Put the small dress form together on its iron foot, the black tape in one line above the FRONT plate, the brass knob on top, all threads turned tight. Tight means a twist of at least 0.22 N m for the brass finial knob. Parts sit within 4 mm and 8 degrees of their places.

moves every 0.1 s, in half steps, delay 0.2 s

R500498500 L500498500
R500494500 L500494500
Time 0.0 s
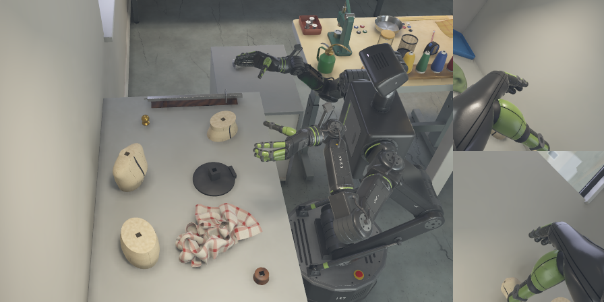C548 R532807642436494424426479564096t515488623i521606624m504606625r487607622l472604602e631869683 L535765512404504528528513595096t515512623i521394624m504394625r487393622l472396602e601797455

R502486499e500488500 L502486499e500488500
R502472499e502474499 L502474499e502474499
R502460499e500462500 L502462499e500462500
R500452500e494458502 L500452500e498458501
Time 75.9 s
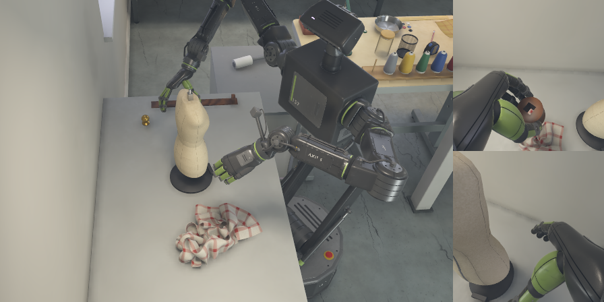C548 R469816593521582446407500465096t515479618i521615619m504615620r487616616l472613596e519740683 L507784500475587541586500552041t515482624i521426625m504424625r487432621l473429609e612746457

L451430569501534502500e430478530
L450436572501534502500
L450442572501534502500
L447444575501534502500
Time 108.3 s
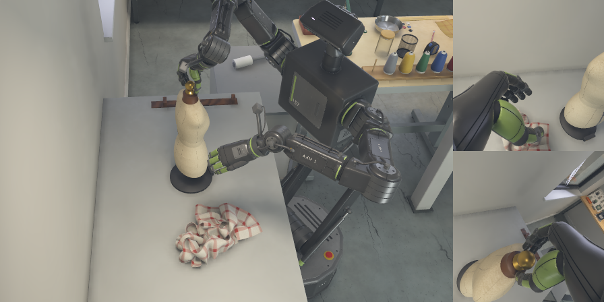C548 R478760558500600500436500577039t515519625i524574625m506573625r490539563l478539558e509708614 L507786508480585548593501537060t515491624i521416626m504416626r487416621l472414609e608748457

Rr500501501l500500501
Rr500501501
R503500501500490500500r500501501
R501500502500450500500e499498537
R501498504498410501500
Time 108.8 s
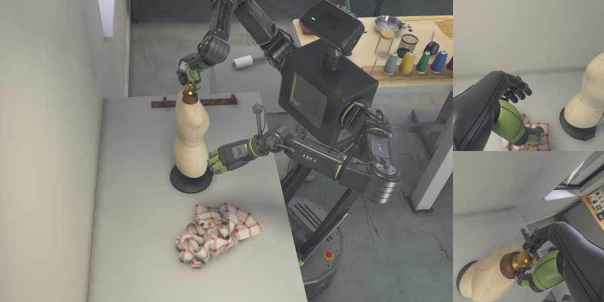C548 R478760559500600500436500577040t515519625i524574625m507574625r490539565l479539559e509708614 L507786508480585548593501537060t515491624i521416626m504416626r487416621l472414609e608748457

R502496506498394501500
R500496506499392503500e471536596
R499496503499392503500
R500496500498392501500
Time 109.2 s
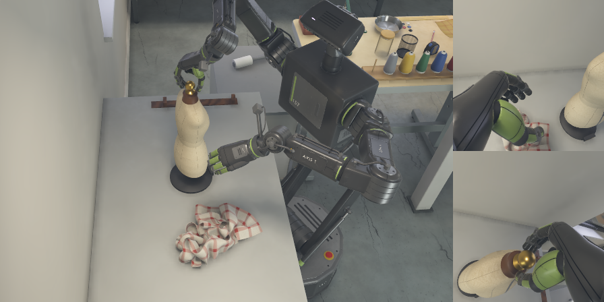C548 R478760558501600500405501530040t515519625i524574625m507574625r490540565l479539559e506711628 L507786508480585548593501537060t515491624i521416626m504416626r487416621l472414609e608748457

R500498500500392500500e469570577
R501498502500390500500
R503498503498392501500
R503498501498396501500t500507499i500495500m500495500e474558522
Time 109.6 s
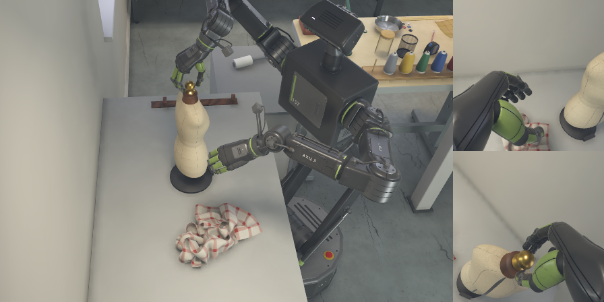C548 R478760558500600501413500450040t515519625i524574625m507574625r490540566l479539559e500723647 L507786508480585548593501537060t515491624i521416626m504416626r487416621l472414609e608748457

R502498499499398498500
R502496499499398498500t500506500i500495500m500495500
R502498499500394500500t500504500i500495500m500495500e468526460
R502498499498402501500t500503500i500499500
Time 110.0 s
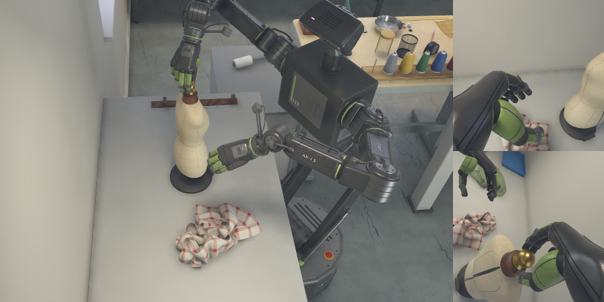C548 R478760559500600501476500403032t515524624i524570625m507570625r490540566l479539559e493736652 L507786509480586548593501537060t515491624i521416626m504416626r487416621l472414609e608748457

R502498499497472499500t500504499i500498499m500498499
R504498500500554500500t501510497i499495498m500497498r500501498l500501498e517488530
R507498506502596499500t502516495i499491497m499495497r500500497l501500497
R508496505500604500500i499491498l501500497
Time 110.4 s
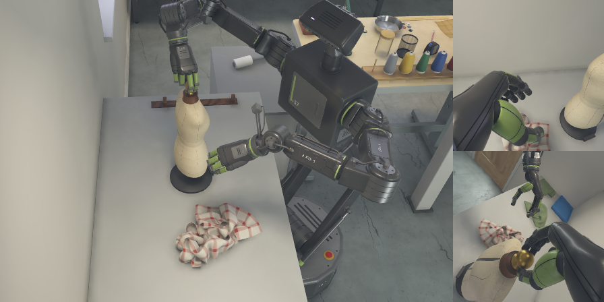C548 R477760558500600500531500405026t515526624i524569625m507566625r490540566l479539559e489741646 L507787508480585548593501537060t515491624i521416626m504416626r487416621l472414609e608747457

R504496500500606500500i499490498m500494498r500500497l501501497e529456511
R503496497500606500500m500495499r500500497l501500498
R502496495501606502500t504513497l500500498
R501498497501606502500r500500497l500500498e533426450
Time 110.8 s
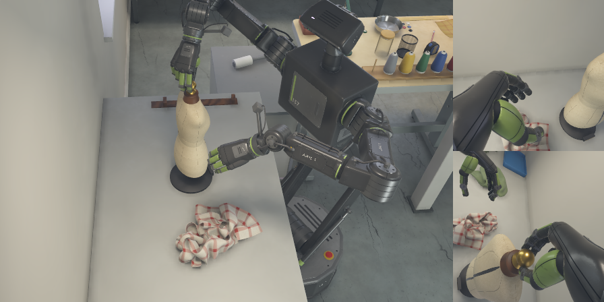C548 R478760559501600500458501409022t514529623i524568625m506565624r490540562l479539556e495734653 L507786509480586548593501537060t515491624i521416626m504416626r487416621l472414609e608747457

R504498499500606500500
R504498500502606499500t504514496r500501497l500501498
R503498501503606501500e534438407
R500498500503606501500
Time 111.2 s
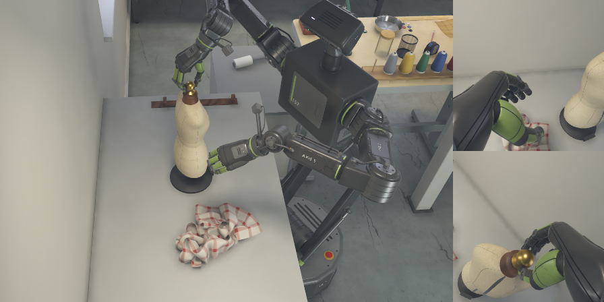C548 R478760559501600499406501467022t514529624i524567625m506564624r491540559l479540554e501720644 L507786508480586548593501537060t515491624i521416626m504416626r487416621l472414609e608748457

R502500499502606499500m500497499r499501499l500501499e529462398
R503500501502602499500t503512497i498492498
R501498502502578499500t501504499i499497499m500499499r500501500
R501500502502544499500t500499500i500501500m500501500r501499500l500499501
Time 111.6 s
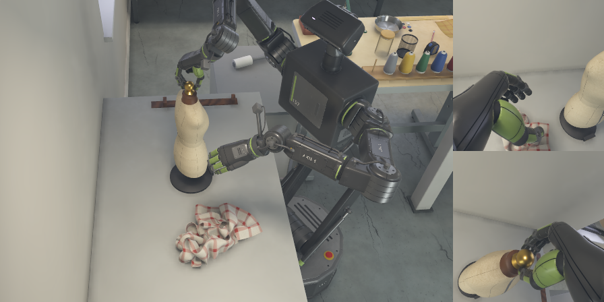C548 R478760559500600499411500545022t514529624i525568625m506564624r490541557l479541552e508709624 L507786508480585548593501537060t515491624i521416626m504416626r487416621l472414609e608747457

R500500504500482500500t500497500i500503500m500503500
R500498506500424500500t501495500i500505500m500505500e491506563
R501496508500396500500t501492500i500506500m500508501r500499502l501499502
R502496506500390500500t501494500i500503500m500507501r499501505l501498503
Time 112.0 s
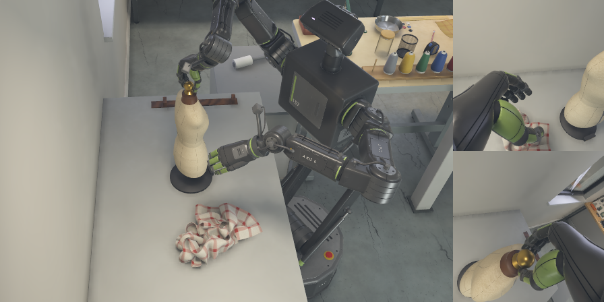C548 R478760558500600500426500568025t514527624i524569625m506565624r491541557l478540552e509708617 L507787508480585548593501537060t515491624i521416626m504416626r487416621l472414609e608747457

R501498502498392501500r499501505l500499505e469548595
R500498500498392501500r499499504l500500504
R500496500498390501500r500499503e468568582
R501498502498392501500r500499503l501500502
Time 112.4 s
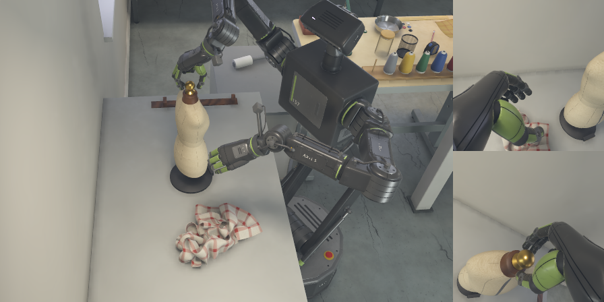C548 R478760559501600500400501494039t515520624i524574625m506573625r490541561l479539556e504715637 L507786508480586548593502537060t515491624i521416626m504416626r487416621l472414609e608748457

R503498503498394501500
R501498502500396500500t500503500i499497500m500497500r500501502e471560526
R500498500500396500500t500504500i499496500m500496500l500500501
R502498499498394501500i500496500m500495500
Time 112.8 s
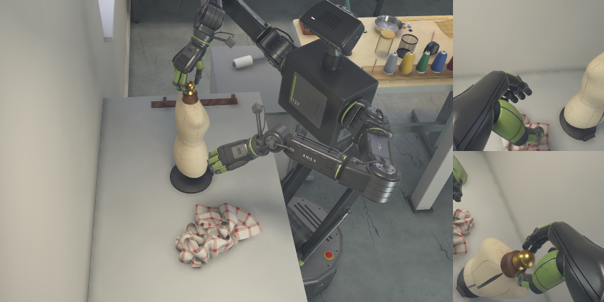C548 R478760559500600500437500423039t515520624i524574625m506574625r490540565l479539559e497730652 L507786508480586548593501537060t515491624i521416626m504416626r487416621l472414609e608748457

R502498499498392501500t500503500i500496500m500495500e470530464
R502498499500394500500t500503500i500496500m500495500
R504498499500454500500i500501500
R504498500500542500500t500503500m501500500
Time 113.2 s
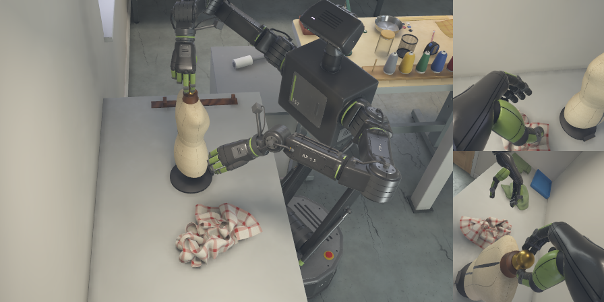C548 R478760559500600500511500401031t515524624i524570625m506569625r490540566l479539560e491739650 L507786508480586548593501537060t515491624i521416626m504416626r487416621l472414609e608748457

R506496504500592500500i500498500m500499500e529478545
R506498504500604500500t501508499i499493499m500496499r500500497l500500498
R505498502500606500500t501513496i499490498m500492497l501500497
R503498497500606500500t502514496r500500497e531446497
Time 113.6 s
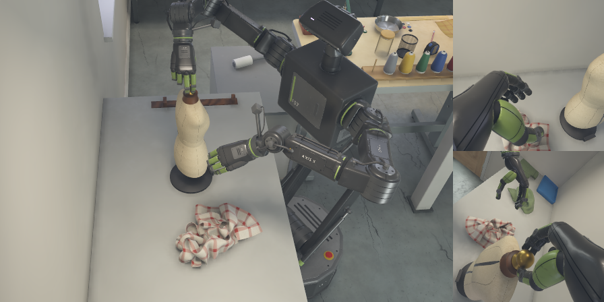C548 R478760558500600501499501400028t515526624i524570625m506567625r490540566l479539560e492738651 L507786508480586548593501537060t515491624i521416626m504416626r487416621l472414609e608748457

R500500496500604500500t503516496i499491498m500491497r500500497l501501497
R501498497500606500500r500500497
R504498500503606501500l500500498e532426437
R505500502503606501500r500500497l500500498e522438420
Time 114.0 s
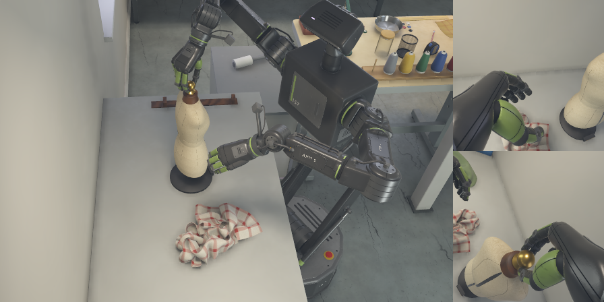C548 R478760559501600500429501430024t514528623i524567625m507565625r490540562l479539557e498728651 L507786508480586548593501537060t515491624i521416626m504416626r487416621l472414609e608748457

R503500501503604501500
R502500499502606499500t503514496r500501497l500501498
R502500499502606499500e532458401
R503500501502604499500t502512497i499493498m499494498l500500498
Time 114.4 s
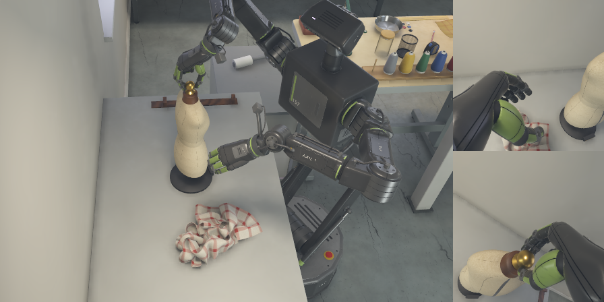C548 R478760559500600499400500503023t514528624i524566625m507564625r490540559l479540554e503715636 L507786508480586548593501537060t515491624i521416626m504416626r487416621l472414609e608747457

R503500501502584499500t501505499i499497499m500498499l501500500e521484424
R503500501502554499500t500499500i500501500m500501500r500499501l500500501
R501500504502526499500t500497500i500503500m501503500
R500500506500508500500t500496500i500505500m500505500
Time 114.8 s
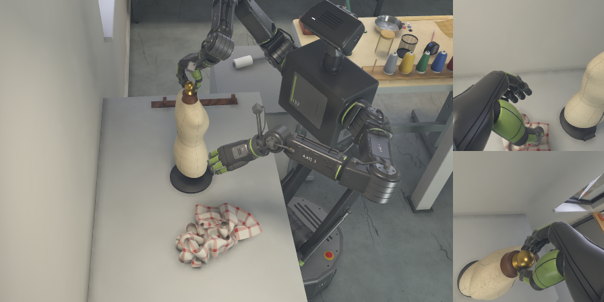C548 R478760558500600500428500569023t514527624i524566625m506564625r490541557l479540552e509708617 L507786508480585548593501537060t515491624i521416626m504416626r487416621l472414609e608748457

Rt501493500i500507500m500509500r500500502l500500502
Rt501495500i500505500m500507500r500500504
Rr500499504
Rr500500502l500500502
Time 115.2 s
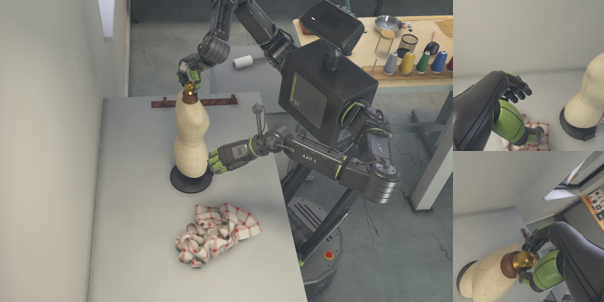C548 R478760559500600500436500577033t514523624i524572625m506570625r491540559l478540554e509708614 L507786508480585548593501537060t515491624i521416626m504416626r487416621l472414609e608748457

Rr500500502
Rr500500502
Rl500500502
Rr500500502
R503498501500496500500r499501502l501499503
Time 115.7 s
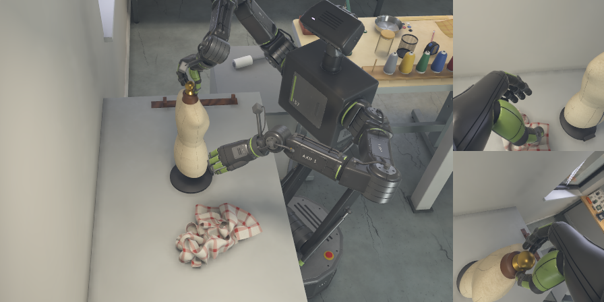C548 R478760559500600500436500577040t515520624i524574625m507574625r491540564l478540557e509708614 L507786508480585548593501537060t515491624i521416626m504416626r487416621l472414609e608748457

R501498502500458500500
R501498502500416500500
R501496504498396501500e480520590
R500496506498390501500
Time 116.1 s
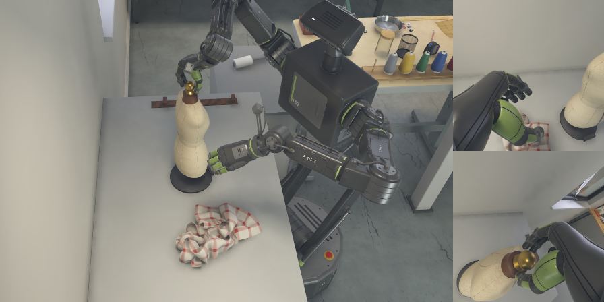C548 R478760558500600500421500561040t515519624i524574625m507574625r490540566l479539560e509708617 L507786508480585548593501537060t515491624i521416626m504416626r487416621l472414609e608748457

R500496506498392501500e469548596
R501498502498392501500
R502498499499390503500
R500498500498390501500e471572566
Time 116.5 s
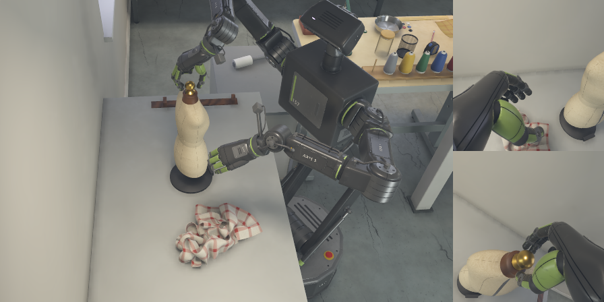C548 R478760559501600500401501483040t515519624i524574625m507574625r490540566l479539560e503716637 L507786508480585548593501537060t515491624i521416626m504416626r487416621l472414609e608748457

R501498502500394500500
R503496501498396501500t500503500i499497500m500497500
R503496501498396501500t500509500i499495500m500495500
R501498502500396500500t500504500e474536486
